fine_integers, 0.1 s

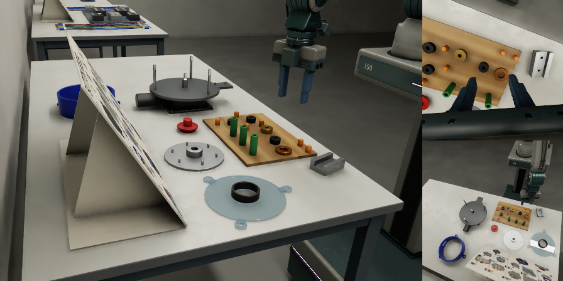R 560 121 139, -1 0 -100, -41 91 0, 50. Base. Camera 1082 886 431, -35 -84 -42, -93 36 4
55972,12107,13860,6644,-30631,46,4971,0,0,0

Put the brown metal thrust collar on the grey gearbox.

58070,14484,9651,7657,-30430,59,4971,0,0,0
